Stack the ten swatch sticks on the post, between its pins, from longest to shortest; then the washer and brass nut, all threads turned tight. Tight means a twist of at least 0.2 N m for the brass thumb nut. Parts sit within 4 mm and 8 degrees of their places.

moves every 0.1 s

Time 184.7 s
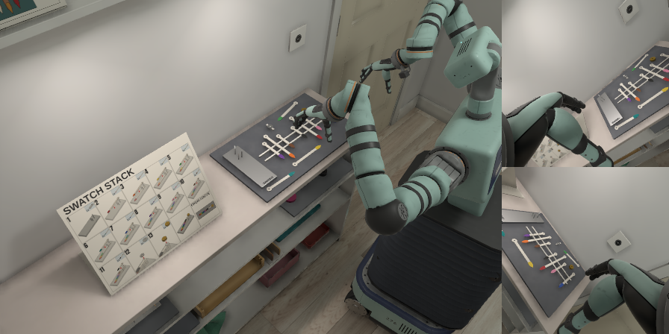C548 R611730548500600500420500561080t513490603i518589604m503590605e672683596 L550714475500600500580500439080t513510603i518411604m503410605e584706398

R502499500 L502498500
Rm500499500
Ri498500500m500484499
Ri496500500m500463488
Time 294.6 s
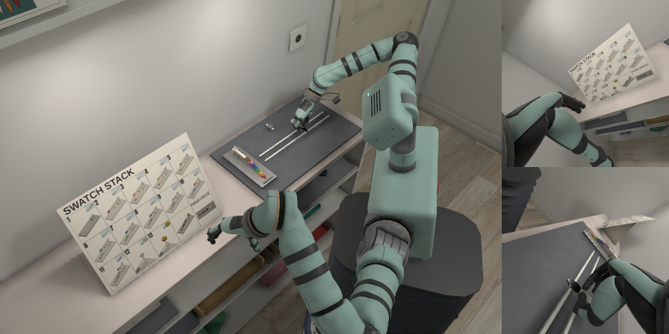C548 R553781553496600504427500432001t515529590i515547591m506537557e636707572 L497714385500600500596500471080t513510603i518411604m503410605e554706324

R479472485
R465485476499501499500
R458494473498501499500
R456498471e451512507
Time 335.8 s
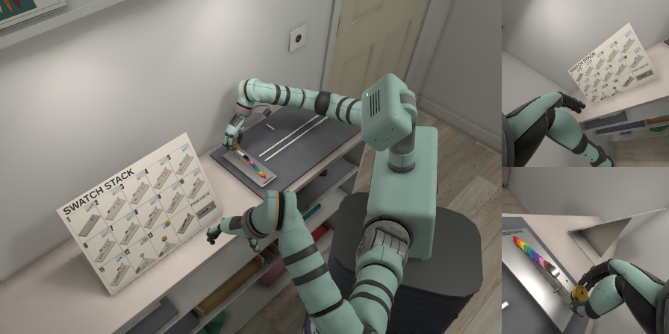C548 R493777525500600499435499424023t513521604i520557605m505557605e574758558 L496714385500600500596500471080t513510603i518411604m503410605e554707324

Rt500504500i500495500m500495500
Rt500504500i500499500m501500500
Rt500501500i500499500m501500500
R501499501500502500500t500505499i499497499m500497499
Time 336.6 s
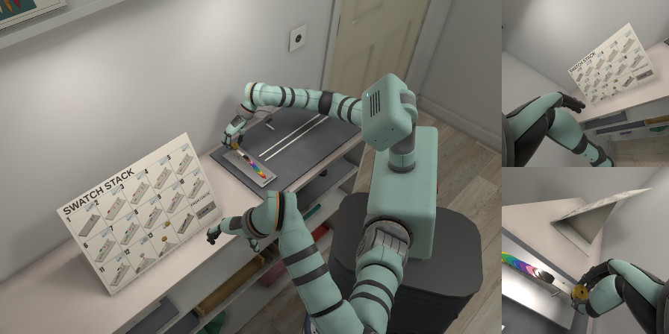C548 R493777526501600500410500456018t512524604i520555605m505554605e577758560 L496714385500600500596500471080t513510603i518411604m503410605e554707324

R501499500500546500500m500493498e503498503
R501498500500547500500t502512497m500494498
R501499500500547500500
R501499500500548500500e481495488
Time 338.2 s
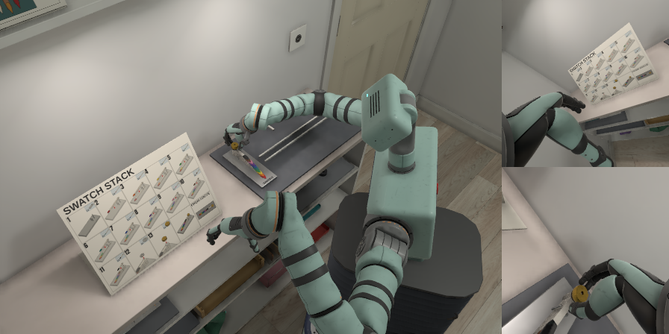C548 R493778525501600500416501554031t513517605i520561605m505561605e569754555 L496714384500600500596500471080t513510603i518411604m503410605e554707324

R502498501499453500500
R501498501499452501500
R501499501499452501500e514509507
R501499501499452500500
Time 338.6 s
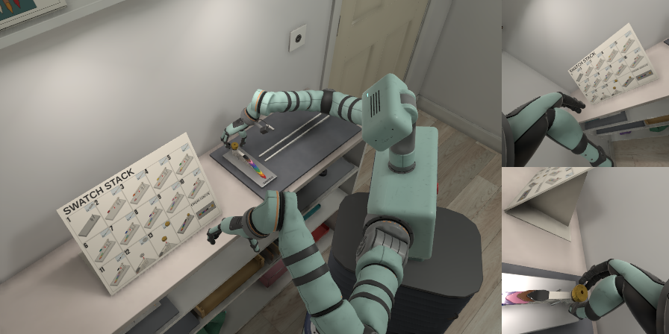C548 R493778526501600500401501484032t513517605i520561605m505561605e577758561 L496714385500600500596500471080t513510603i518411604m503410605e554707324

R501498500499452500500
R501498500499454501500t500504500i500497500m500498500
R501498500499462501500t500506500i500495500m500496500e487501490
R501498500500472500500
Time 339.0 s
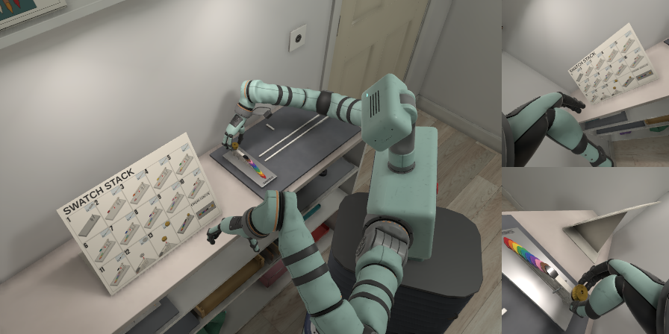C548 R493777526500600500429500429025t513521605i520558605m505559605e575758559 L496714385500600500596500471080t513510603i518411604m503410605e554707324

R501498499500485500500t500505500i500495500m500496500
R501499500t500505500m500496500
Rt500502500i499500500m500496500
R502499501500502500500i499498499m501500500
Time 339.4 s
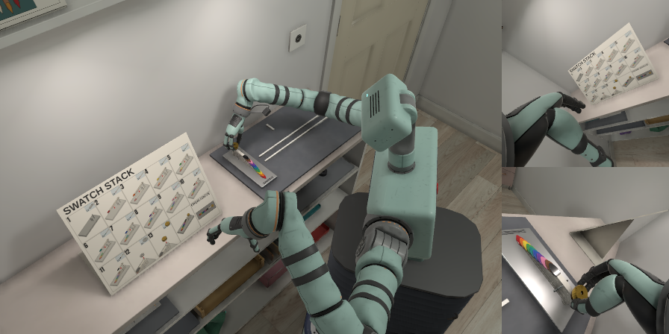C548 R493777526500600500435500424021t513523605i520557606m505556605e573757558 L496714385500600500596500471080t513510603i518411604m503410605e554707324

R501499500500511500500t500506498i499495499m500498499
R501499500500522500500t501511497i499492498m500496498
R502499501500534500500i499494499
R502498501500543500500t503511497i499494499m500496499e509500506
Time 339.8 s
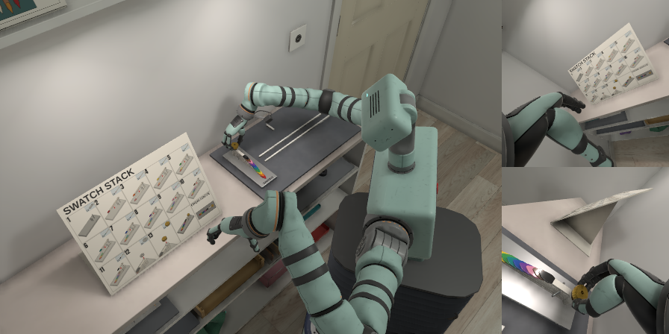C548 R493777526500600500410500456018t512525604i520556605m505555605e577758561 L496714385500600500596500471080t513510603i518411604m503410605e554707324

R501498500500546500500t503512496i499493498
R501499500500547500500m500495498
R501499500500548500500e488496493
R501498500500548500500i499492498
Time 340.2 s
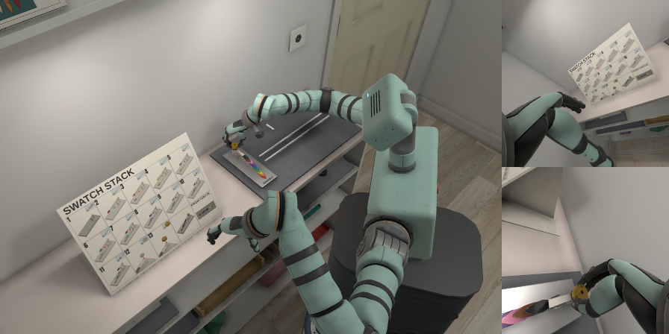C548 R493778526501600500403501526018t512525604i520555605m506554604e576756560 L496714385500600500596500471080t513510603i518411604m503410605e554706324

R501498500500547500500
R501498500500546500500t502509498i499494499m500497499
R501498500501539500500t501503500i499499500m500499500
R500498500501529500500t501500500i500501500m500501500
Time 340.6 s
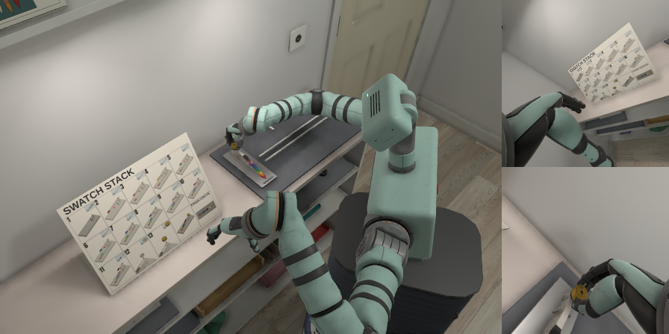C548 R493777526500600500437500578019t511523604i520555606m506554604e566752554 L496714384500600500596500471080t513510603i518411604m503410605e554706324

R501498501500515500500t500499500i500502500m500502500
Ri500503500m500503500
Rt501499500i500504500m500503500
R501499500500498499500t501497500i500505500m500504500
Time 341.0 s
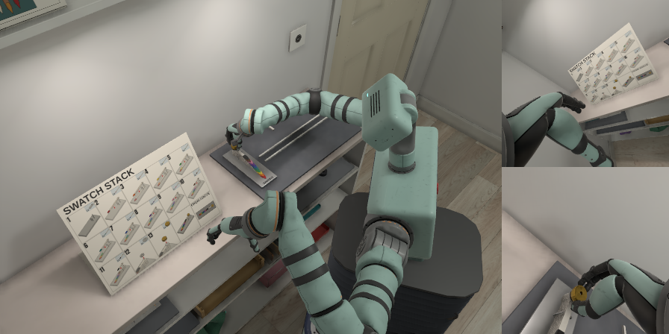C548 R493777526500600500443500582024t511521604i520558605m506557604e564750552 L496714385500600500596500471080t513510603i518411604m503410605e554706324

R501498500500489499500t501497499
R501498500500478500500
R502499500499467500500t501498500
R502499500499457500500m500501501
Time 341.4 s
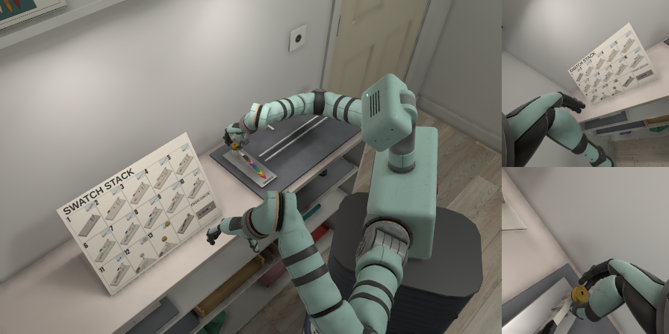C548 R493777525501600500416501554030t512518604i521561605m506560604e568754555 L496714384500600500596500471080t513510603i518411604m503410605e554707324

R502499501500453501500m500502501
R502499501499453501500
R501498501499452500500e514508507
R501498501499452500500
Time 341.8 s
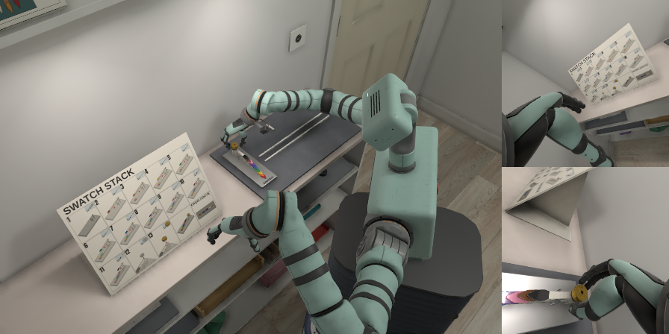C548 R493777526501600501401501484032t513517604i521561605m506562605e577757561 L496714385500600500596500471080t513510603i518411604m503410605e554707324

R501499500499453500500
R501499500499455501500t500503500i499496500m500497500
R500498500499461501500t500505500i499494500m500495500
R501498500500471500500m500495500
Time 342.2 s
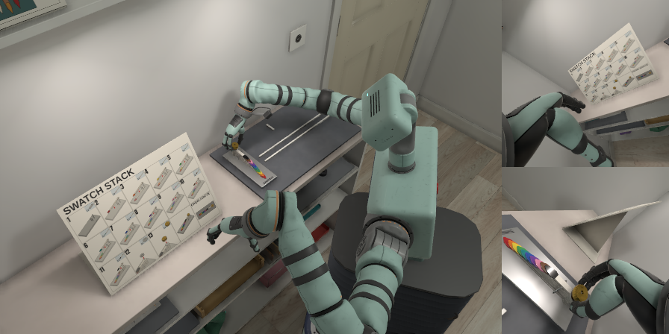C548 R492777526500600500429500429025t513520604i520558606m506558605e575757560 L496714385500600500596500471080t513510603i518411604m503410605e554707324

R501498500500484500500t500504500i500494500m500495500
Rt500504500i500499500m500495500
Rm499500500
Ri500496499m500499499
Rt501507498i499493498m500496498
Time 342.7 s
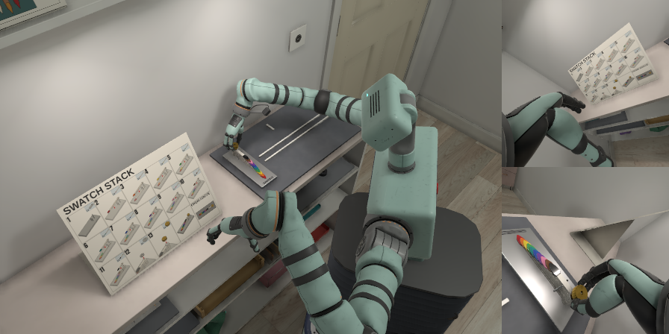C548 R492777526500600500436500423021t513523605i520557606m505556605e573756558 L496714385500600500596500471080t513510603i518411604m503410605e554707324

Rt501508498i499492498m500495498
R502498500500506500500t501508497m500494498
R502498500500517500500e506505502
R502499501500529500500t501509497i499493498
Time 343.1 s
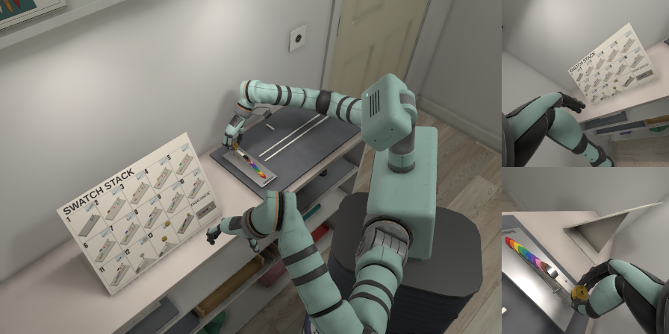C548 R492778526500600500423500436019t512524604i520555606m505555605e575757559 L496714385500600500596500471080t513510603i518411604m503410605e554707324

R502498501500539500500t502511497i499492498
R502498500500545500500m500495498e506499505
R502499500500547500500
R501498500500548501500
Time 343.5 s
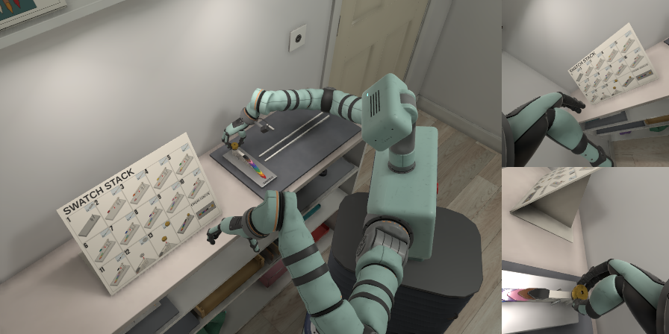C548 R493778526501600500400501498018t512524604i520555606m506555605e578756562 L496714385500600500596500471080t513510603i518411604m503410605e554707324

R501498500500548501500
R501498500500548500500
R501498500501548500500
R501498501501543500500t502506499i499496499m500498499
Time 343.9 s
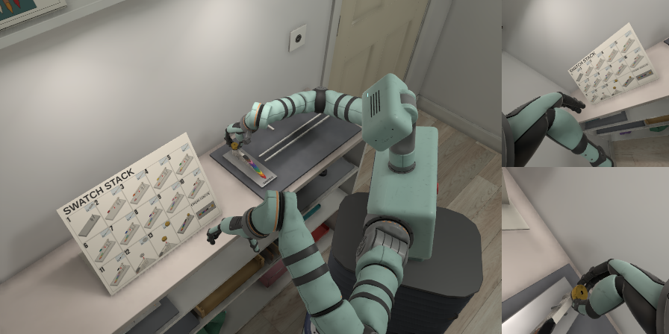C548 R493778526500600499423500564018t512524604i520555605m506554605e570753557 L496714385500600500596500471080t513510603i518411604m503410605e554706324

R501498500501534500500t500501500i500501500m500501500
R501498500501522500500t500499500e485495487
R501498501500510500500t500499500i500502500m500502500
Rt501498500i500503500m500502500
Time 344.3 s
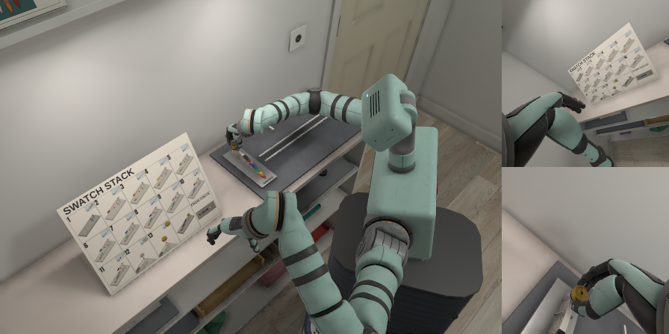C548 R493778526500600499444500583022t511521604i520556606m506556605e564750552 L496714385500600500596500471080t513510603i518411604m503410605e554707324

Rt501498500i500503500m500503500
R501498500501494500500t501495500i500505500m500505500
R501498500501483500500t502495500
R502499500500472500500t501497501
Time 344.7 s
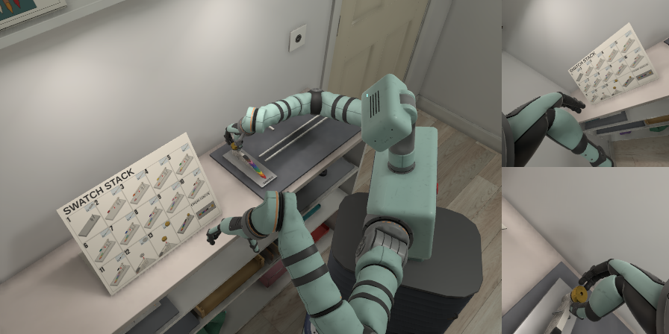C548 R492777525500600500430500572031t512517604i520561606m506561605e565751553 L496714384500600500596500471080t513510603i518411604m503410605e554707324

R502499500499461500500
R502499501499454500500t500501500
R502498501499453500500
R501498501499452501500
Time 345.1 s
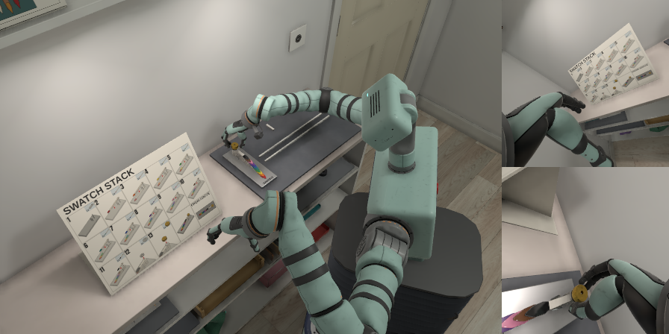C548 R493777525501600500401501512031t513517604i520562606m506561605e575755560 L496714385500600500596500471080t513510603i518411604m503410605e554707324

R501499501499452501500
R501499501499453501500e503506500
R501498500499453500500
R501498500499457500500t500505500i500494500m500496501
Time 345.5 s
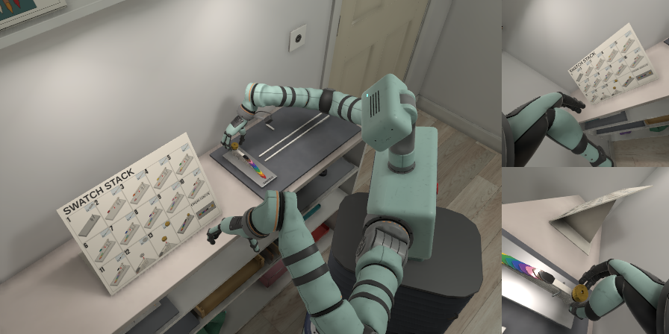C548 R493778526501600500417501444031t513518604i520562606m506561605e577757561 L496714385500600500596500471080t513510603i518411604m503410605e554707324

R501498500499466501500
R501499500500478501500i500494500m499496500
Rt500504500i500494500m499494500
Rt500504500i499499500
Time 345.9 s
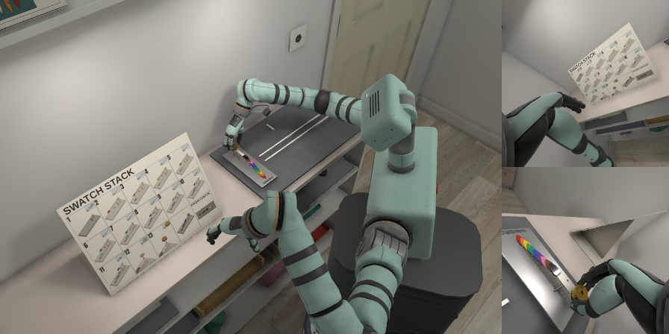C548 R492778525500600500436499424021t513522604i521556606m505556606e574756559 L496714385500600500596500471080t513510603i518411604m503410605e554707324

Rt500501500m500499500
R502498501500506500500t500504499i499496499m500498499
R501499501500516500500t501508498i499492498m500496498
R501499501500528500500m500495498e509503505
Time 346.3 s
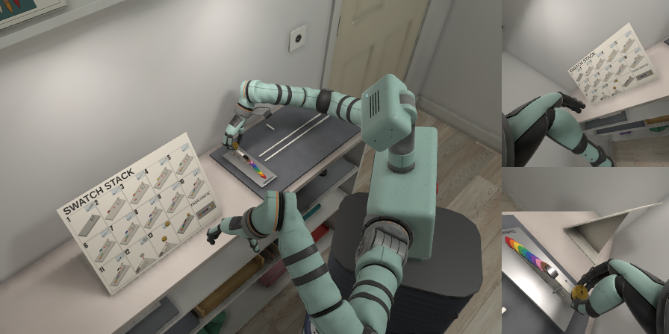C548 R492778526500600500423500436019t512524604i520555606m505555605e575757560 L496714385500600500596500471080t513510603i518411604m503410605e554707324

R502499501500539500500t501509497
R502499500500545500500t502510497i499492498m500496498e506499504
R502498500500547500500t502511497m500495498
R501498500500548500500i499491497
